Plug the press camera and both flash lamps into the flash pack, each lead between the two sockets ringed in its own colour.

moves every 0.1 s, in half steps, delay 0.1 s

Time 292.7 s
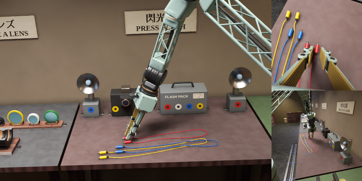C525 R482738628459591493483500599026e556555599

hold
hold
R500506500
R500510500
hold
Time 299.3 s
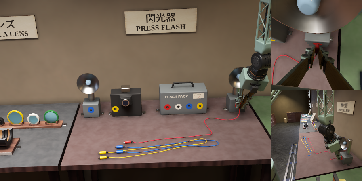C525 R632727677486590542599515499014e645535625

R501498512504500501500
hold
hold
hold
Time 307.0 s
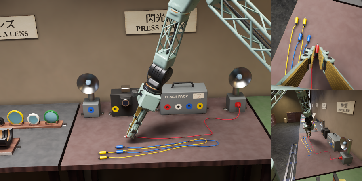C525 R486727621457590498494500600014e561544590

R544474526498538492500
R547478527498540492500
R547484527500540492500
R547490527500538492500
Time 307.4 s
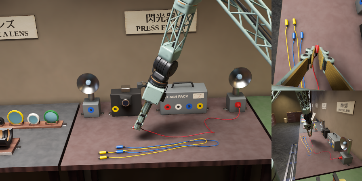C525 R496721627462592507523502597014e567537587

R547494529500538492500
R548496531500540494500
R546500531500540494500
R546500531500540494500
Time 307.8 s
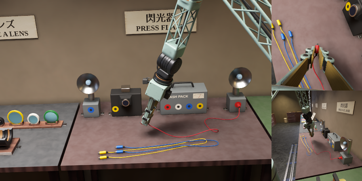C525 R505720633469594516550501587014e570534586

R548502531500540494500
R545502536501540496500
R545506536501540496500
R546508533503540495500
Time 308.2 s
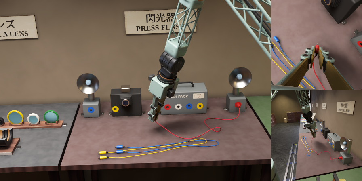C525 R516721642478594524576501566014e571534588

R529494548506540498500
R561530519500540494500
R528492551508536500500
R531508546509540502500
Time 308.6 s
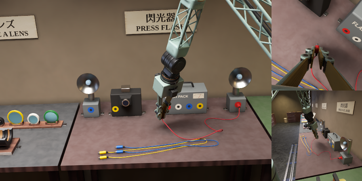C525 R522721650484593532589500545014e573534589

R549518535505540495500
R526508551511538501500
R532518543508540500500
R526516551509538502500
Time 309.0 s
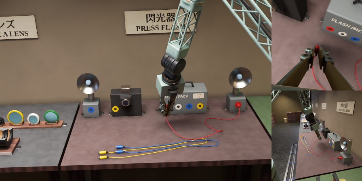C525 R531724660495592539599499514014e571538593

R519520557508532500500
R515520558507524502500
R507514544506512500500
R503506526
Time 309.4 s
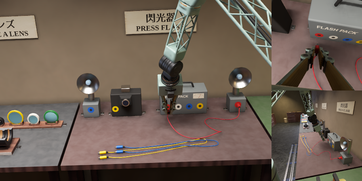C525 R534727670500591542600500500014e569543599

R498500509502500499500
R499502502
hold
hold
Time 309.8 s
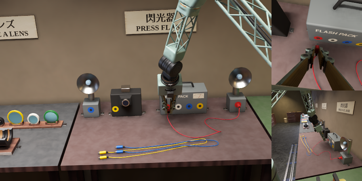C525 R534727671500590543600500500014e569544599

R500502508
R500500515
R501500518
R501500518501500502500
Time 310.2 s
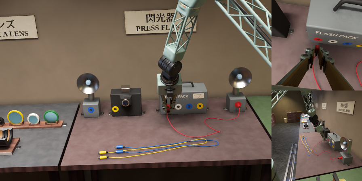C525 R534727674501591542600500500014e569545601

R501500518
R500500515
R499498513
R499498513
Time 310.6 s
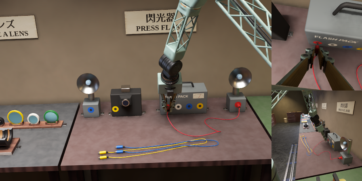C525 R534727677500590543600500500014e570545602

R500500515502500499500
R500500516
R500500516
R501500518504500501500
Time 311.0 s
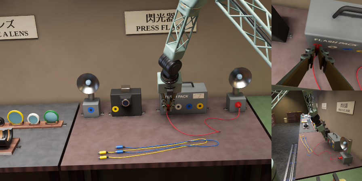C525 R534727679500590543600500500014e570546603

R500500515
hold
hold
R500500508502500499500
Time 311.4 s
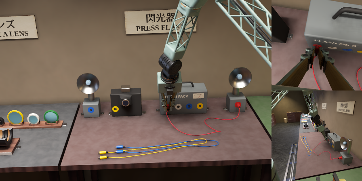C525 R534727679500590543600501500014e571546603

R499500504
R500500500
R501500498
R501500498
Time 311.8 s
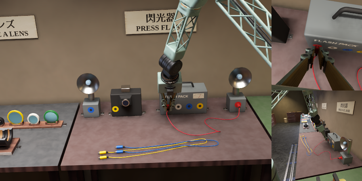C525 R534727679500590544600500500014e570546603

R501500498498502499510
R501500498498502501509
R501500498500500500500
hold
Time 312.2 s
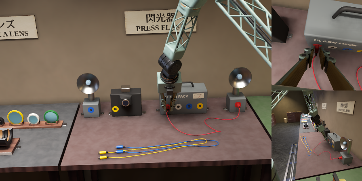C525 R534727679500590543600500499023e570546603

hold
hold
hold
R500496492
R499490482
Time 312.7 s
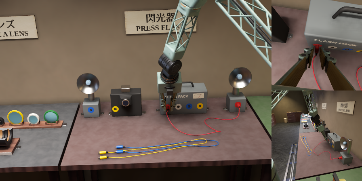C525 R534727678500590543600500499023e570545602

R495476458498494501500
R490466439498486499503
R482466432495474497500
R473476437493466496500
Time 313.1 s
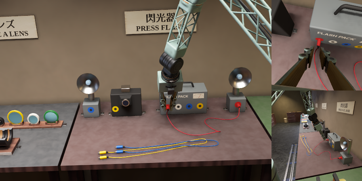C525 R531720665495591541599499513026e572538595

R472488443491462496500
R469490444491462498500
R467492445493460498500
R465494445493460498500
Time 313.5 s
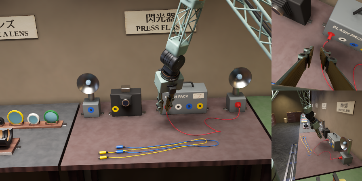C525 R525718655488593536593498537026e573533589

R465496445494460500500
R466498449494460502500
R465500447494460502500
R463500448494460502500
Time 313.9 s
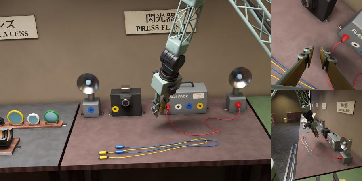C525 R517716644479594529578498562026e573531585

R461502448496460501500
R462500450497460503500
R460502451497460503500
R460502451497460505500
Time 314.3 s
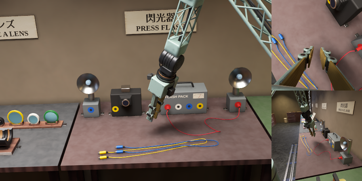C525 R509716633472594521557499582026e572530582

R458504451497460505500
R459504453498460507500
R459504453500460506500
R457506454500460506500
